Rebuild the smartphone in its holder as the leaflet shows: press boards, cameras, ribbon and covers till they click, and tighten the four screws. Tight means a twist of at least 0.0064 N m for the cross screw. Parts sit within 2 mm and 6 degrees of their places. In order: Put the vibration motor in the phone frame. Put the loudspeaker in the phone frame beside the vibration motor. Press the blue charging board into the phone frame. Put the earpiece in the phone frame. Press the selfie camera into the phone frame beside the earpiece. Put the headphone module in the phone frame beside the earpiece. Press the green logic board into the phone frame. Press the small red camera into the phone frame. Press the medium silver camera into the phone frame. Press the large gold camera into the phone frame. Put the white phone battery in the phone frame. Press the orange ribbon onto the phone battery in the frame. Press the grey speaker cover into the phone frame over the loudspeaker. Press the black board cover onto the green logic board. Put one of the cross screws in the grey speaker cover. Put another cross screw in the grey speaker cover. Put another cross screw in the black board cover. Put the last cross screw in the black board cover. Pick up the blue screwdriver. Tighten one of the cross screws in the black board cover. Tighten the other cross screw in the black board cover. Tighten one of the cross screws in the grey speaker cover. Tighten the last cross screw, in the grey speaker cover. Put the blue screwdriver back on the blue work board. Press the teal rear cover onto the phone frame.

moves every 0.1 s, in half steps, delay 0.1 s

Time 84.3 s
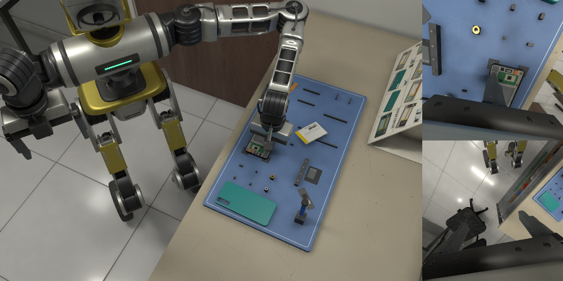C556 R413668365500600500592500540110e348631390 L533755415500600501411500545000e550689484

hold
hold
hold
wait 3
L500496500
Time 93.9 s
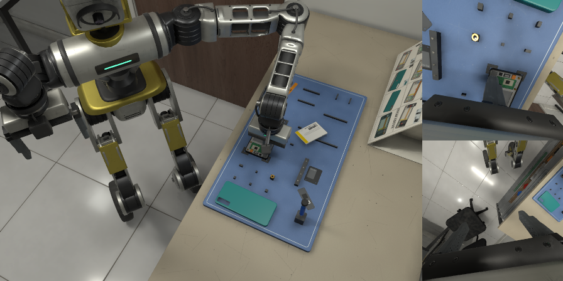C556 R413668365500600500592500540110e348631390 L532755412500600500410500544000e550689481

hold
L500496500
L499488496500500500521
L502484480
L503488460
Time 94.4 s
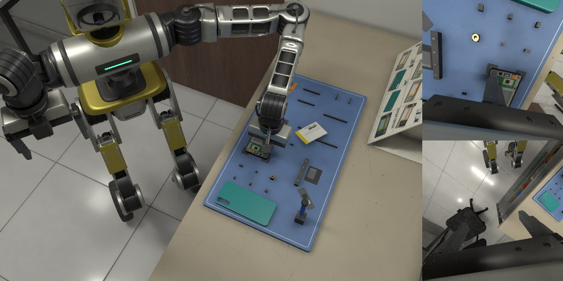C556 R413668365500600500592500540110e348631390 L532754412500600500410500544010e550688481

L506494438
L508498426500502500500
L507500432
L504500444e493494450
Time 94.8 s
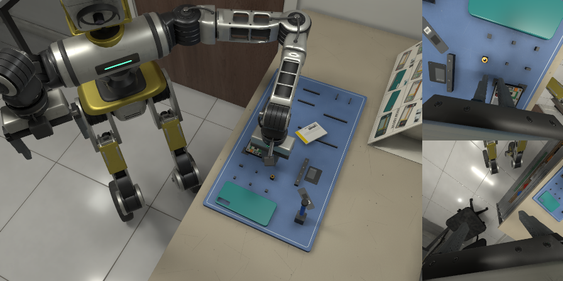C556 R413668365500600500592500540110e348631390 L533752399500600501411500545021e550689469

L503498462
L502498476
L502500488
L501500494
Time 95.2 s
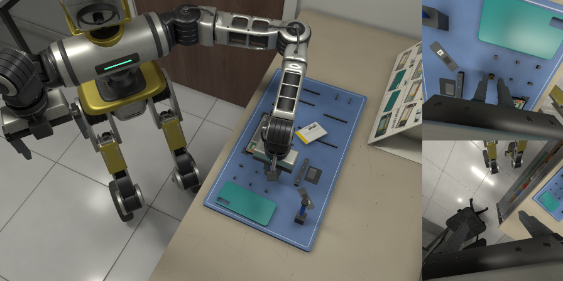C556 R413668365500600500592500540110e348630390 L534752390500600501411500545021e549688460

hold
hold
hold
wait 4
L500510500500498500500
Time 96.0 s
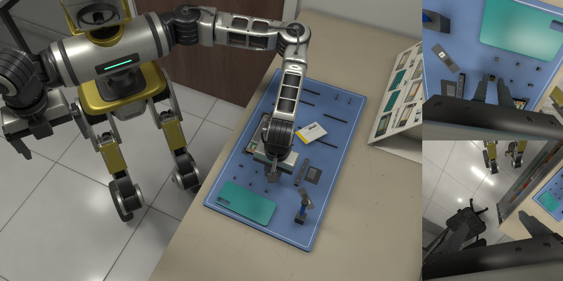C556 R413668365500600500592500540110e348630390 L534752389500600500411500545021e548688459

L500518500500494500500
L500516500
L500508500
hold
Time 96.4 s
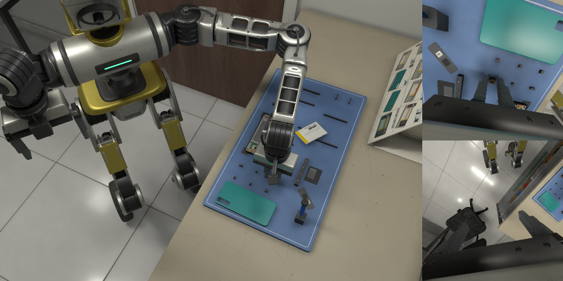C556 R413668365500600500592500540110e348630390 L534755389500600500410500543021e548689459

hold
L500500500500500500497
hold
L500500500500500500497
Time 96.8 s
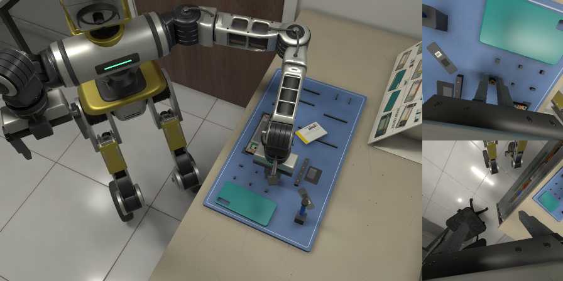C556 R413668365500600500592500540110e348630390 L534755389500600500410500543018e548689459

hold
L500500500500500500497
hold
L500500500500500500497
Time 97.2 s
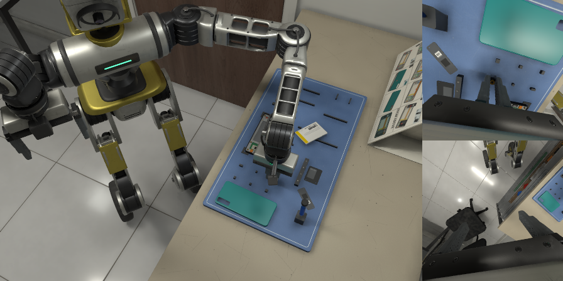C556 R413668365500600500592500540110e348630390 L534755389500600500410500543012e548689459

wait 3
L500492500
L499486504
L497486518
L494488533
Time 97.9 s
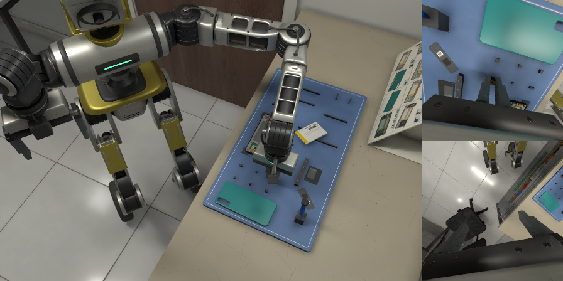C556 R413668365500600500592500540110e348630390 L534754390500600500410500543011e548689460

L490492551500502500500
L487498561
L487502559
L489502547502502500500
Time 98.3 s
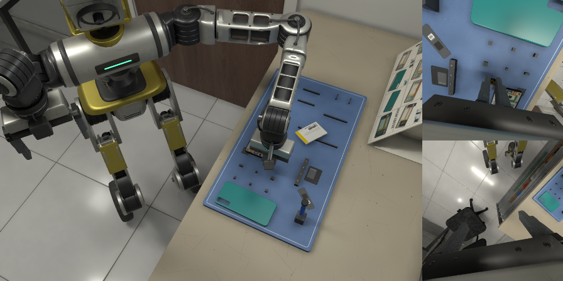C556 R413668365500600500592500540110e348630390 L532752400500600500410500543011e550688469

L494506531
L496510520
L498508510
L499504504
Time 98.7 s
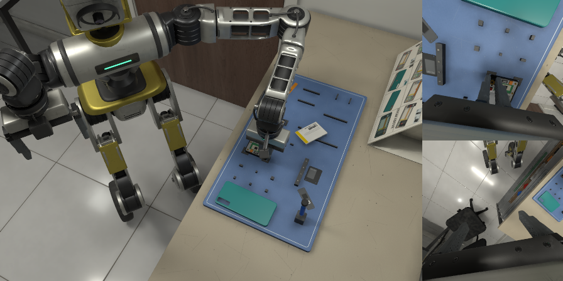C556 R413668365500600500592500540110e348630390 L530753408500600501410500544011e550688476

L500502502
hold
hold
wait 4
L500506500
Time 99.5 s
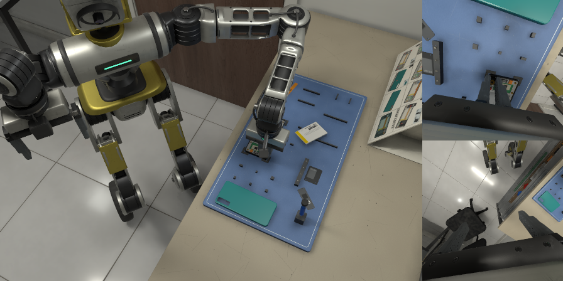C556 R413668365500600500592500540110e348630390 L530754409500600501410500544011e550689476

L500512500
L500510500
hold
L500502500
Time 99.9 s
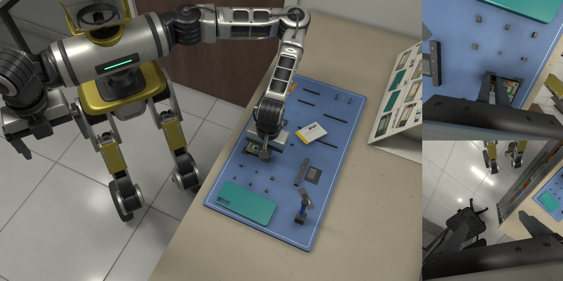C556 R413668365500600500592500540110e348630390 L530755409500600501410500544011e550689476

hold
hold
L500500500500500500505
hold
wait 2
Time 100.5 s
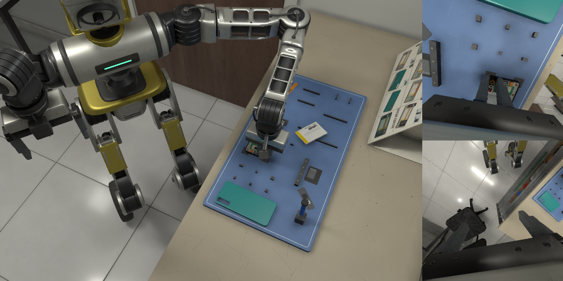C556 R413668365500600500592500540110e348630390 L530756409500600501410500544016e550689476

hold
L500494500
L500488500
L502490502
L503496505
L503500505
